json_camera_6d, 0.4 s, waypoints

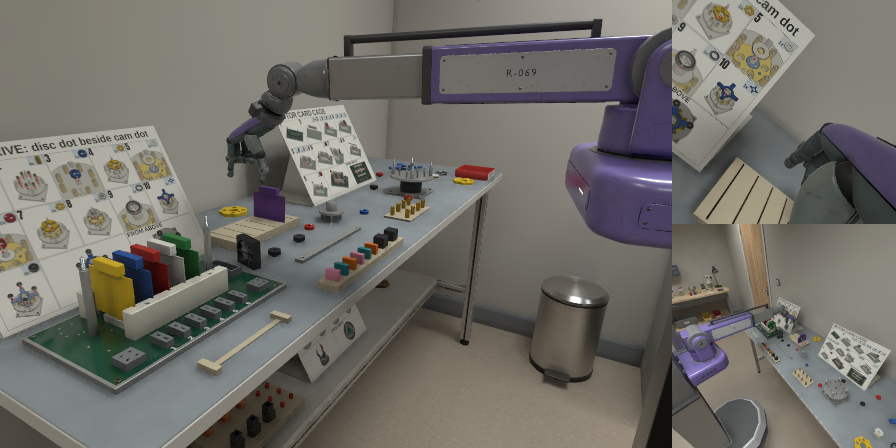R -201 -110 1038, -1 95 31, -86 -16 48, 45, tips 15 3 122, 15 91 122, 6 36 86, -9 32 78, -18 32 70. Base. Camera 394, 2 -95 -32
{"arm": {"position": [-0.201, -0.110, 1.038], "rotation": [-0.506, 0.261, -0.822, -0.862, -0.163, 0.479], "gripper": 0.045, "thumb": [0.015, 0.003, 0.122], "index": [0.015, 0.091, 0.122], "middle": [0.006, 0.036, 0.086], "ring": [-0.009, 0.032, 0.078], "little": [-0.018, 0.032, 0.070]}, "base": [0.000, 0.000, 0.000]}

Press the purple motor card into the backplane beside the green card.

{"arm": {"position": [-0.167, -0.131, 1.165], "rotation": [-0.506, 0.263, -0.821, -0.862, -0.174, 0.475], "gripper": 0.045, "thumb": [0.015, 0.003, 0.122], "index": [0.015, 0.091, 0.122], "middle": [0.006, 0.036, 0.086], "ring": [-0.009, 0.031, 0.077], "little": [-0.018, 0.032, 0.070]}, "base": [0.000, 0.000, 0.000]}
